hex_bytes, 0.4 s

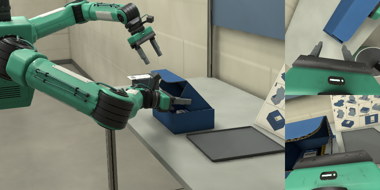R 153 480 1635, 94 18 30, 31 0 -95, 2. L 33 353 1869, 47 88 -10, -69 30 -66, 68. Base. Camera 602, -1 27 96, 100 3 0

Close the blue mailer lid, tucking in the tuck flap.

7FE805802800800800FFFAEA8568F161260AA94522800800800
